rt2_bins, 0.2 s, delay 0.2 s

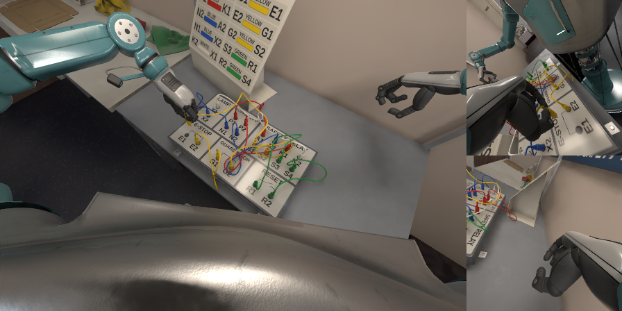R 504 -378 1008, -8 15 -98, 87 50 0, 9, tips 18 30 107, 18 64 108, 6 43 74. L 414 189 974, 0 -5 -100, 38 92 -4, 0, tips 17 -36 107, 20 -53 109, 7 -45 62. Base. Camera 125 9 1354, 44 6 -90, 14 -99 0

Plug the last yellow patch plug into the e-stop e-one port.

0 128 128 128 128 128 128 231 128 128 128 128 128 128 128 128 128 128 133 116 127 126 119 255 128 128 128 128 128 128 128 128 128 128 128 128
